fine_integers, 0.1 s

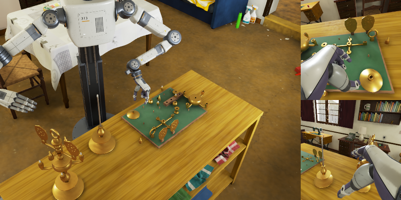R 550 -425 1179, 2 69 -72, 79 44 44, 96, tips 15 -12 123, 21 106 124, 4 106 125, -13 107 122, -28 104 102. L 440 185 920, 30 -32 -90, -74 -67 -1, 37, tips 15 -11 124, 14 -82 126, 6 -44 74, -10 -40 66, -21 -39 60. Base. Camera 1721 -324 2156, -68 31 -66, 38 93 4
55027,-42530,117856,-11718,-23882,-9681,9600,1496,-1205,12306,2110,10566,12423,396,10634,12532,-1254,10670,12162,-2813,10437,10222,43954,18524,92035,26483,-11867,6164,3658,1461,-1130,12436,1445,-8207,12568,614,-4369,7381,-1018,-4009,6636,-2118,-3895,5961,0,0,0

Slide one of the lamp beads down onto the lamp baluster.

55025,-42536,117840,-11717,-23888,-9670,9600,1492,-1200,12307,2113,10562,12425,393,10631,12533,-1256,10666,12164,-2814,10434,10224,40834,23206,91239,27336,-10016,6658,3642,1456,-1140,12437,1449,-8195,12567,616,-4364,7360,-1027,-4007,6540,-2080,-3899,5980,-5,-4,0
